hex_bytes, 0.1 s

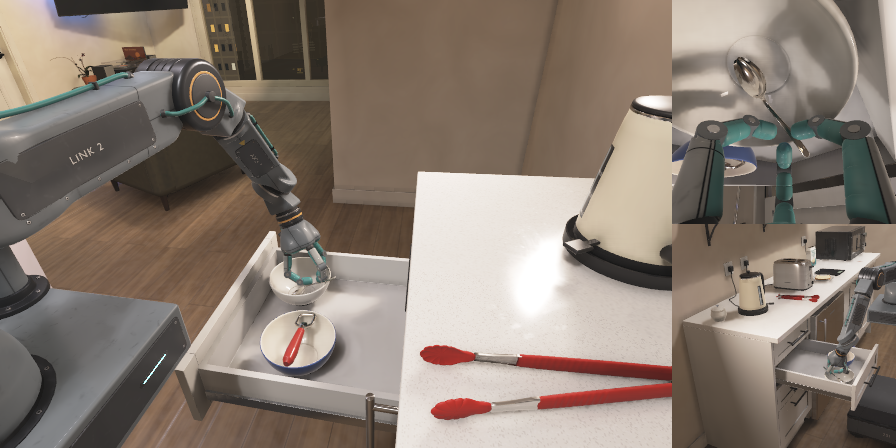R -70 567 705, 33 90 -29, 94 -30 15, 19, tips 0 -17 133, 15 8 133, -15 9 133. Camera 1257, -2 51 86, 100 5 0

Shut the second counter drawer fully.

7F77F470D800800800DE1800800800800800800800800800
